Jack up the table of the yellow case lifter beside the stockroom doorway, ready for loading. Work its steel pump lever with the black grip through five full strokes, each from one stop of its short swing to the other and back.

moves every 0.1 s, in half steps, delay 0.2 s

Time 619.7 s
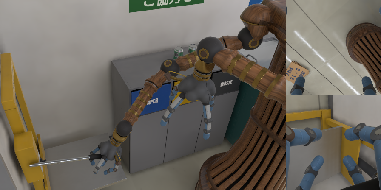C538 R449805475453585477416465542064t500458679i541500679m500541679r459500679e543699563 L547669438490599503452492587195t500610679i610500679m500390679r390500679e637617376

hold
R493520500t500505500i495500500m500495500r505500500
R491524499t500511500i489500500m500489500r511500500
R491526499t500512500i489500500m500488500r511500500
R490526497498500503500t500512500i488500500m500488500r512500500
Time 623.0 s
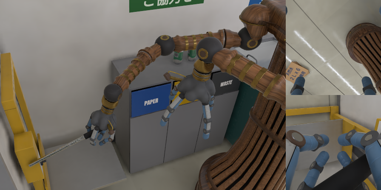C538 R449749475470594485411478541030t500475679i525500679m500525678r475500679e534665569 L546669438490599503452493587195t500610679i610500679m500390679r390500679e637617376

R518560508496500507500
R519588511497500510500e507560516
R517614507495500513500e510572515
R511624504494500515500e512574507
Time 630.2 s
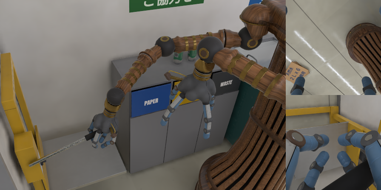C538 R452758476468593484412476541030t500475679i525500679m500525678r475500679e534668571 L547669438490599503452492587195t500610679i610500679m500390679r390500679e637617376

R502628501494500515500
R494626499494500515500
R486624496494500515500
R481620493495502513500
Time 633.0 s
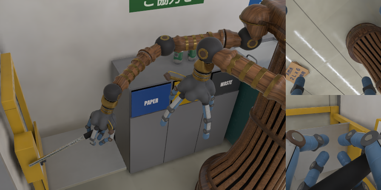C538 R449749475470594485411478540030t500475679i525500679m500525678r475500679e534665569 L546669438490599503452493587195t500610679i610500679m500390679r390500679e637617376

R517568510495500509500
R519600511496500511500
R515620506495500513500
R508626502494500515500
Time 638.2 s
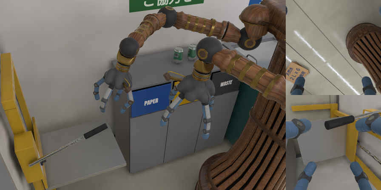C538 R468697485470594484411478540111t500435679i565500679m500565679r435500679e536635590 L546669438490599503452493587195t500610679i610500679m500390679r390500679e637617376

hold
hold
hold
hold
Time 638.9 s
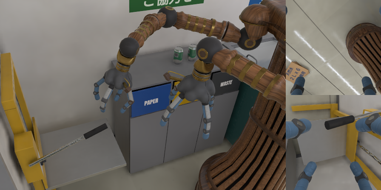C538 R468697485470594484411478540111t500435679i565500679m500565679r435500679e536635590 L546669438490599503452493587195t500610679i610500679m500390679r390500679e637617376

done
